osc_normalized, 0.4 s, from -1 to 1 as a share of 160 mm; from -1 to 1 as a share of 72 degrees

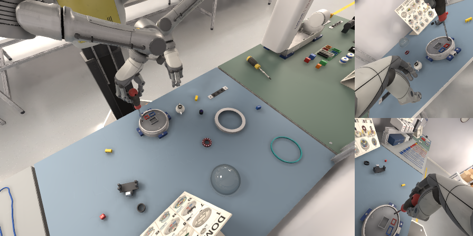R 520 -39 203, 1 0 -100, -3 -100 0, 26, tips 15 28 134, 25 70 135, 7 71 135, -11 65 132. L 432 193 93, 0 0 -100, -98 20 0, 42, tips 14 -22 134, 26 -80 135, 7 -80 135, -11 -44 71. Base. Camera 1014 -154 705, -50 31 -81, 57 82 -4

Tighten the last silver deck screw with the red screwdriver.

[-0.005, -0.009, -0.004, 0.004, 0.004, -0.658, 0.79, 0.000, 0.000, 0.000, 0.000, 0.000, 0.000, 0.000, 0.000, 0.000, 0.000, 0.000, 0.000, 0.000, 0.000, 0.000, 0.000, 0.000, 0.000, 0.19, 0.000, 0.000, 0.000, 0.000, 0.000, 0.000, 0.000, 0.000, 0.000, 0.000, 0.000, 0.000, 0.000, 0.000, 0.000]
